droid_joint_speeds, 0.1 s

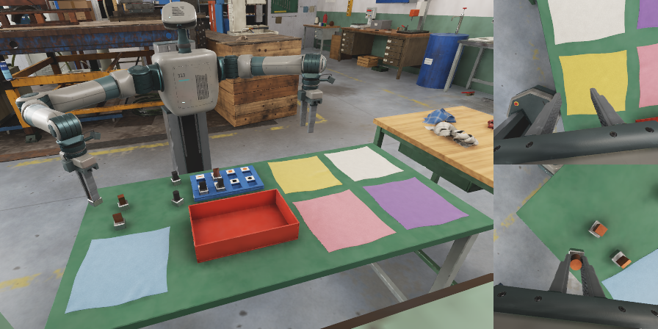R joints 76 77 -74 101 -93 92 -95, 521 -548 87, 0 0 -100, 88 47 0, 21. L joints 94 48 -82 95 94 -101 -56, 632 310 188, 0 0 -100, 97 -24 0, 63. Torso joints 641. Base. Camera 1463 -445 653, -76 41 -51, 49 87 -3

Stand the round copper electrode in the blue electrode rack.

[0.06, -0.24, 0.08, 0.28, 0.03, 0.18, 0.78, 1.00, 0.00, 0.00, 0.00, -0.01, 0.00, 0.00, -0.01, 0.51, -0.001, 0.000, 0.000, 0.00]
